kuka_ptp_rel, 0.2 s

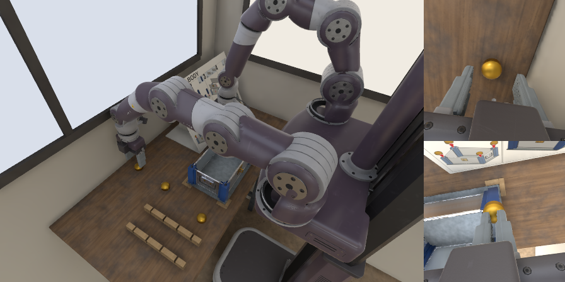R joints -10 24 40 99 0 16 9, 391 -131 128, 0 0 -100, 2 -100 0, 10. L joints -4 89 -13 56 -1 49 94, 607 157 51, 0 1 -100, 100 0 0, 58. Torso joints 838. Base. Camera 66 523 756, 35 -62 -70, -84 -54 5

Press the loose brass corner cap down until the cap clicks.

R: PTP_REL {A1 -0.03, A2 -0.08, A3 -0.01, A4 0.08, A5 0.02, A6 0.06, A7 0.01}
R: GRIP(0.0)
